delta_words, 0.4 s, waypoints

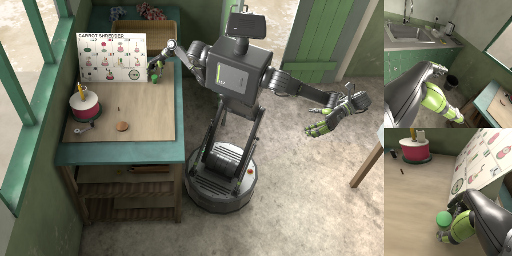R -190 1505 1694, -6 85 -52, -99 0 11, 39, tips 15 9 124, 15 84 125, 6 44 74, -10 40 66, -22 39 59. L 533 1119 998, -81 50 30, 34 -1 94, 96, tips 15 12 123, 21 -106 124, 4 -106 125, -13 -107 122, -28 -104 102. Base. Camera 1575, 2 77 64, 100 -3 0

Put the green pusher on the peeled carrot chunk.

R down 4 near 2 tipaway 0 open 1t500500500i500500500m500499500r500500500l501499500 L right 0 B500500500
